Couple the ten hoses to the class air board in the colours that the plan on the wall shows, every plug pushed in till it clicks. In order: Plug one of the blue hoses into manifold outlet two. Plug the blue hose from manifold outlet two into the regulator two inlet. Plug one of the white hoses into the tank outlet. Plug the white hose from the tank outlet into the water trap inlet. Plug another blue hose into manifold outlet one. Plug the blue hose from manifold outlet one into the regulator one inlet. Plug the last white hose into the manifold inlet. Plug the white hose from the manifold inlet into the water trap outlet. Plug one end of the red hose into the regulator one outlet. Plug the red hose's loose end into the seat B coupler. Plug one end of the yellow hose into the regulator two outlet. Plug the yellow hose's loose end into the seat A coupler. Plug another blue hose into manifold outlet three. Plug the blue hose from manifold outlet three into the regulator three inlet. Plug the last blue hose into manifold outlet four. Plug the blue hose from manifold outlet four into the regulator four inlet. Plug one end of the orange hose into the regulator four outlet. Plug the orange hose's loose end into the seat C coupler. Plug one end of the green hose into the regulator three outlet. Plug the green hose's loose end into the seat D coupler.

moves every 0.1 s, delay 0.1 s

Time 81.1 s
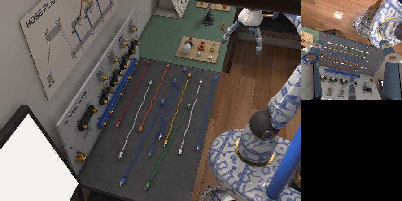C546 R595686511500600500447500415142t500418647i571541647m429541647e634649444

hold
R494497502500501503500
R485494505500503509500
R474490509500506516500
R465487512501509522500
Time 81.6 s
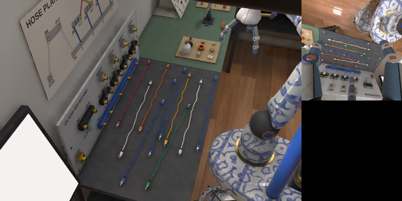C546 R589684513488599500444493418142t500418647i571541647m429541647e633649445

R457484515502511528500
R450481518503512534500
R447480518504512536500
R448481517505513535500
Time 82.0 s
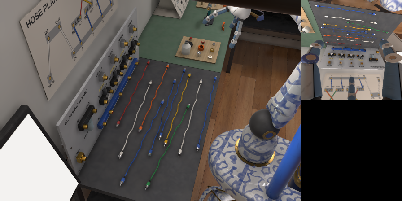C546 R568676520448585509439471427142t500418647i571541647m429541647e637650447

R453483515505512532500
R459485513506510528500
R467487511506508522500
R474490508504507517500
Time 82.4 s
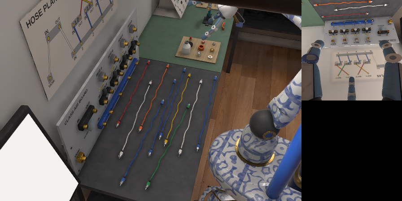C546 R550669527423559524443453432142t500418647i571541647m429541647e643653447

R484494505503505511500
R493497502502502506500
hold
hold
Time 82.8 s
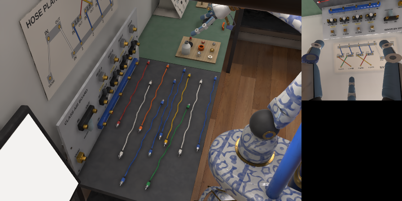C546 R545667528418550529446449433142t500418647i571541647m429541647e644654447

hold
hold
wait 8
R498500499500501499500
R490500493499502496500
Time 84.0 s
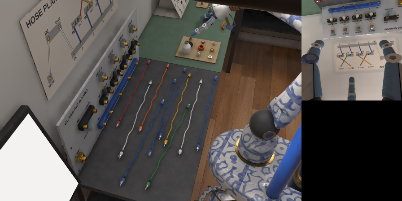C546 R545667528418550529445450433142t500418647i571541647m429541647e644653446

R476503484498504491500
R462512477496507486500
R454524476494509483500
R454534479493510482500e443485489
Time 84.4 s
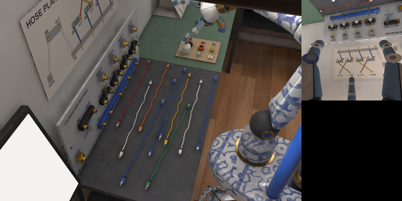C546 R532673520432565533431457442142t500418647i571541647m429541647e628647441

R462537485493509485500e449490493
R475529491495507490500e465495498
R489515496
R498504499499501499500
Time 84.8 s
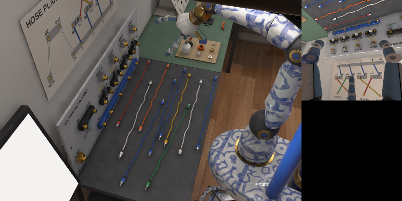C546 R520685516446577534419465452142t500418647i571541647m429541647e613644440

hold
hold
hold
R498503499500500499500
R490515497497503495500
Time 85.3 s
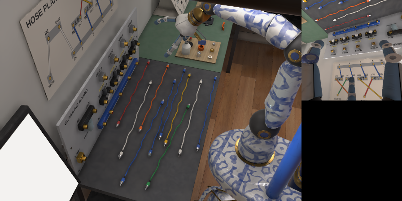C546 R520685516446578533419465453142t500418647i571541647m429541647e613644440

R479536494494507490500
R470557492490511486500
R471570491488514485500e446506518
R477571492487514486500e451510524
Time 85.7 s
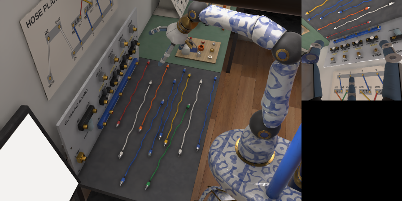C546 R513699513459586531412472463142t500418647i571541647m429541647e601644443

R486560494489512489500e463511525
R492538495493507493500e477508517
R497515497497503497500
hold
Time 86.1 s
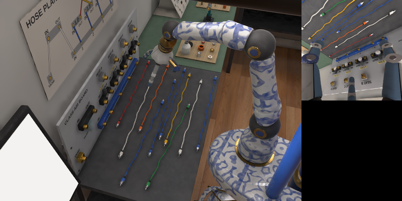C546 R506724511480596521403483483142t500418647i571541647m429541647e584648452

hold
R500500500
R501502501t500503500i498499500m502499500
R502509505t500508500i493496500m507496500
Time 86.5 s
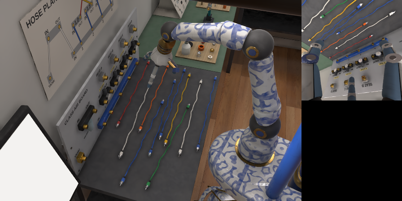C546 R506725510480596521403483483142t500418647i571541647m429541647e584648452

R503518510500502500500t500512500i490494500m510494500
R504528515500511500500t500511500i490494500m510494500
R506536518500521500500t500508500i491495500m509495500
R506539520500529500500t500506500i491495500m509495500
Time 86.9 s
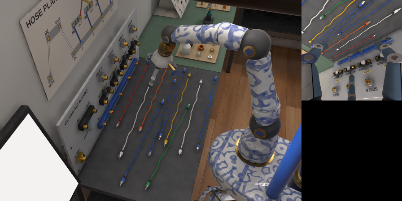C546 R508734515482596523402483493122t500431647i560534647m440534647e580650455

R506541520500534500500t500504500i491495500m509495500
R506541521501536500500t500505500i491495500m509495500
R507541521501537500500t500507500i491495500m509494500
R506542521501537500500t500508500i490494500m510494500
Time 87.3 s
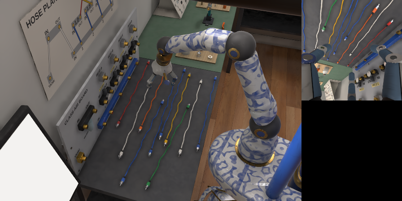C546 R511751524495596528410483541102t500437647i549529647m451529647e568657460

R506541521501536500500t500508500i490494500m510494500
R506542520501537500500t500508500i490494496m510494496
R505543519501537500500t500508499i490494491m510494491
R504544516500536500500t500508499i490494487m511494487
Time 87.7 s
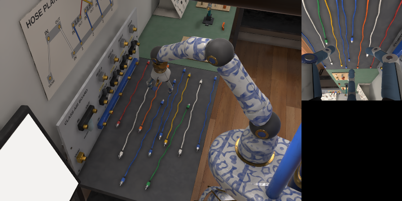C546 R514769533511596527444484581076t500448647i537521645m463521645e553670466

R503545513500533501500t500509497i490494489m510495489
R503543509501523501500t500511493i490494494m510495494
R502539506501512500500t500512490i490495498m509495498
R501531503t500512489i495497499m505497499
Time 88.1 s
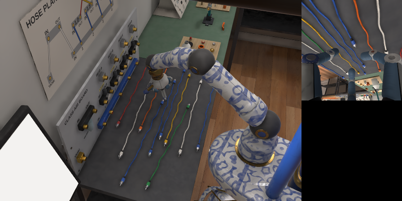C546 R515787537521596520481483597049t500460642i525514633m475514633e543684472

R501524501500501501500t500511493i495497500m505497500
R500513500t500508496
Rt500506499i498499500
Rt500505500
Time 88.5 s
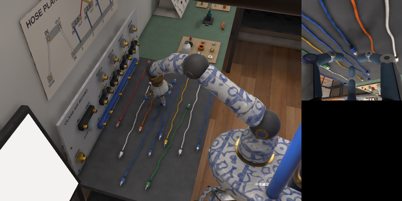C546 R515796538521596520483483597031t500473633i519511633m481511633e542688473

Rt500505500
R500500499
R500502499500501500500
R500504500
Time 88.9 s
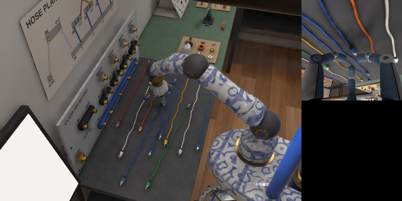C546 R515796538520596520483483597027t500478633i519511633m482511633e542687473

R500506500500502500500
R499506500500503500500
R499505500
R500506500500502500500
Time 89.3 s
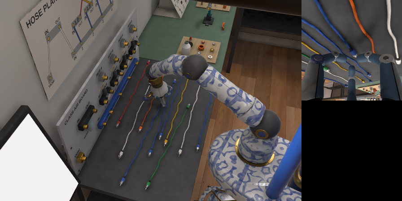C546 R515798538521596519487483598027t500478633i519511633m482511633e541690474

R500506500500502500500
R499506500500503500500
R499505500
R499505500501502500500
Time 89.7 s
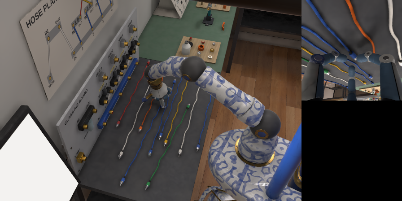C546 R515801538522596519489483598027t500479633i519511633m482511633e540692474

R500505500501502500500
R500505500
R500505500
R500505500
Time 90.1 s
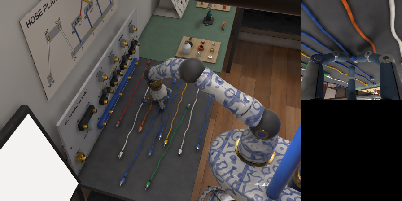C546 R515803538522596519492483598027t500479633i519511633m482511633e539694474

R500505500
R500504500
R500504500
R500504500
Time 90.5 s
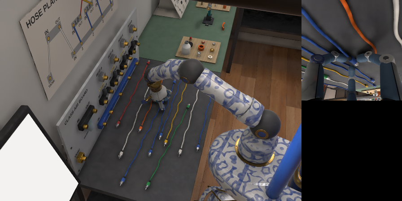C546 R515805538522596519492483598027t500479633i519511633m482511633e538695475

R500499500
hold
hold
hold
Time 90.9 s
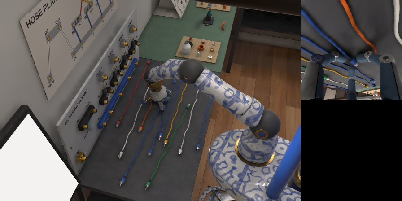C546 R515805538522596519492483598027t500479633i519511633m482511633e538695475

R500500500
hold
Rt500501500i498499500m502498500
R501501499499499500500t500504500i496497500m505497500
R501501499499498500500
R501502499500498500500t500504500i496497500m505497500
R500502500t500504500i495498500m505497499
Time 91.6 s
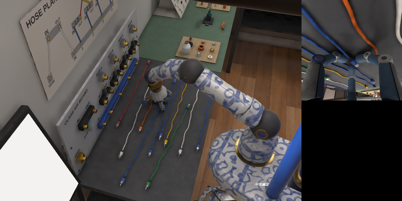C546 R515805538522596518490483598018t500482632i515508633m486508633e539695475

Ri499500500m505497500
Rt500501499i497498498m504498497
Rt500507495i488493491m513494490
Rt500513491i480488484m520490482
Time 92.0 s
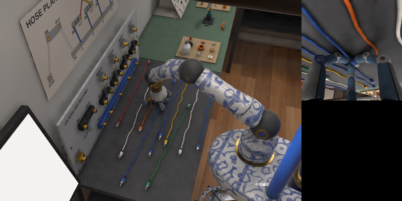C546 R515806537522596519489483598014t500485632i514508633m488506633e539695475

Rt500515490i477487481m523489480
Rt500512492i479487483m520493484
R500497500t500508496i485488489m515499491
R500493500
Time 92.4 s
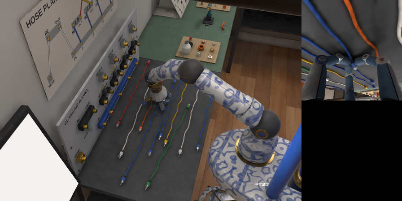C546 R515806538522596519489483598007t500489629i509511631m491496629e539695475

R500488500
R500485500
R500482500
R500481500
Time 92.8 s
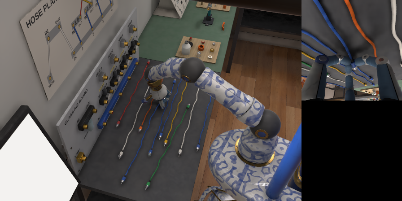C546 R515801537522596519489483598007t500489630i509511631m491497630e540691473

R500487500
R500495500
hold
hold
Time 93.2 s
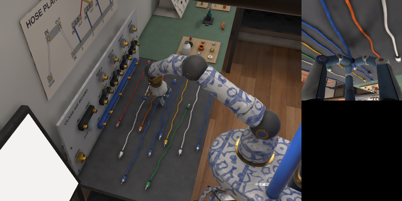C546 R515796537522596519489483598007t500489630i509511631m491497630e541689473

R500489500
R499479500499497500500
R497471498499486499500
R494470495498475499500
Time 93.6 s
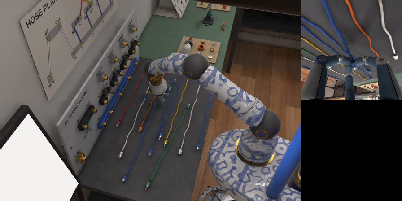C546 R514791537521596519486484598007t500489630i509511631m491497630e543684472

R490471492497468499500t500508494i486486487m516500489
R487475490497465498500t500510493i484485485m518499487
R483480488498464498500t500511491i483484483m519498485
R479484486498464498500t500512491i482484482m520497484
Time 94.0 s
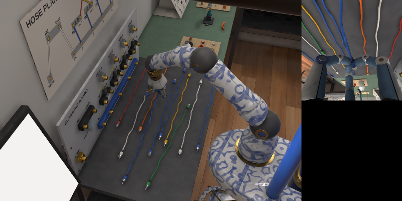C546 R510779534513596524442487581007t500489630i508511631m491496630e549675469

R476490488498465497500
R473496492498465497500
R472504497499465498500
R473509501499464498500
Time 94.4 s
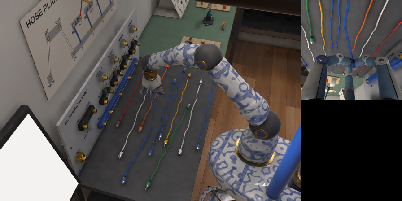C546 R499776530504596526409492541007t500490630i508511631m491496629e551674470

R475514504500464498500
R476516506500464498500
R476516507500465498500
R476516508501466498500
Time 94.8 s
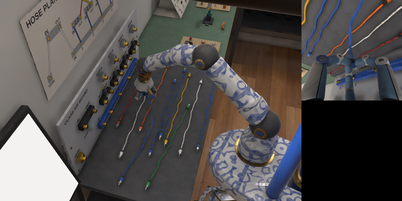C546 R488782532494597525401496491007t500490630i508511631m491496629e549681478

R474517509501473499500
R472516509501481500500
R474512508500490500500i483482482
R479507506
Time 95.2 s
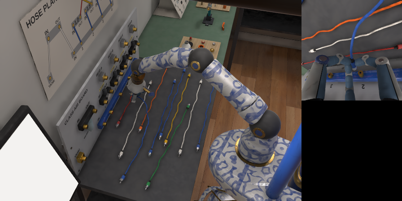C546 R477789536488597523410499457007t500490630i508511631m491496629e546693484

R488504503t500510493i485483485m518499487
R496502501501500501500t500507495i489485489m515501491
hold
hold
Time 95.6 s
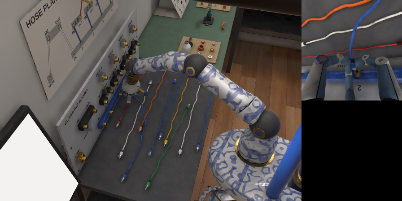C546 R472790537487597523410499456007t500490630i508511631m491496629e544697485

hold
R497499500500499499500
R495499500499498498500
R494500500499498498500
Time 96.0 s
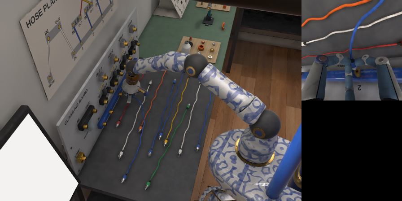C546 R472790537487597523411499455007t500489630i508511631m491496629e544697484

R495501501
R495500501
R495500501
R493499502i488485488
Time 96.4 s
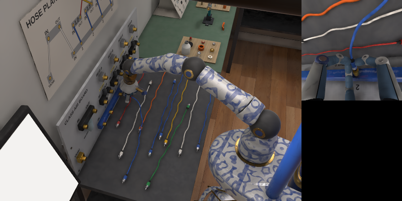C546 R470790537489597522411500454007t500489630i508511631m491496629e542702485

R492500502t500509494i486484486m517500489
R490500503t500511492i484484484m518500487
R490500503t500513490i482484481m520499484
R489500502m520500485
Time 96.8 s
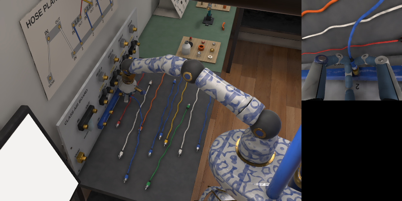C546 R468790538489597522411500454007t500488630i510508631m491495629e541705485

R488499502i481486482m520499484
Rt500515490i480486482
hold
R495498500
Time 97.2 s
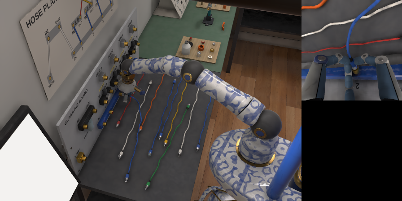C546 R467791539487597522411499454008t500488630i510508631m491495629e541705485

R498498498
R500498498
R501498498
hold
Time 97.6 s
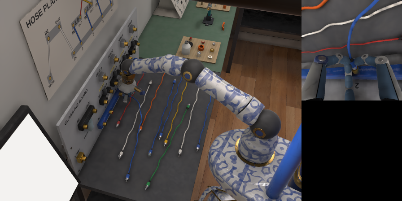C546 R467790538487597522411499454007t500489630i509510631m491495629e541703485

R500499499
Rt500513491i482483482m520498484
hold
Rt500512492i484483484m519498486
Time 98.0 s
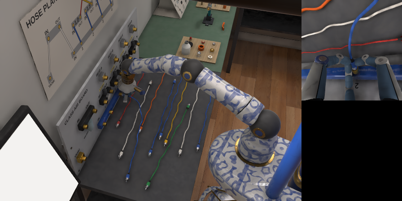C546 R467790538488597522411499454007t500489630i508511631m491496630e541704485

Rt500511493i485484485m518499487
Rt500509494i488485488m515501490
hold
hold
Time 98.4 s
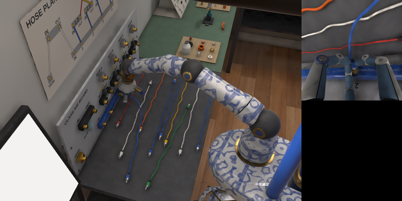C546 R468790538488597522411500454007t500489630i508511631m491496630e541704485

hold
hold
Rt500506497i491491493m510498494
Rt500501499i498497499m503500499
